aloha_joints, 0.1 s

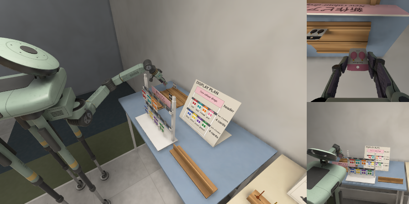R joints -59 93 69 75 108 78 156, 915 266 135, 59 11 -80, -18 98 0, 51. Torso joints 599. Base. Camera 499 -782 747, 22 77 -60, 95 -32 -7
[-1.038, 1.629, 1.200, 1.301, 1.888, 1.354, 2.715, 0.43, 0.599, 0.000, 0.000, 0.000]

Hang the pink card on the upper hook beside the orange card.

[-1.137, 1.632, 1.158, 1.509, 1.855, 1.453, 2.625, 0.38, 0.599, 0.000, 0.000, 0.000]
